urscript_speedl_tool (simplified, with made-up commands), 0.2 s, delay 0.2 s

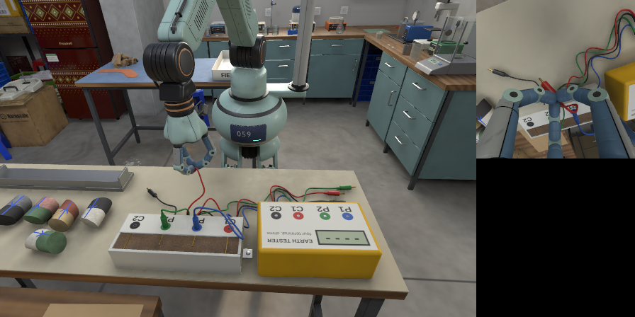R -118 386 536, 7 100 -1, 61 -5 -79, 2, tips 0 -7 131, 8 4 134, -10 4 133. Base. Camera 516, -2 56 83, 100 3 0

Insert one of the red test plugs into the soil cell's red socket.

speedl(in_tool([-0.044, 0.216, 0.063, -1.26, 0.03, -0.26]), a=5)
rq_move(255)
set_thumb([0.000, 0.000, 0.000])
set_index([0.000, 0.000, 0.000])
set_middle([0.000, 0.000, 0.000])
set_base([0.000, 0.000, 0.00])
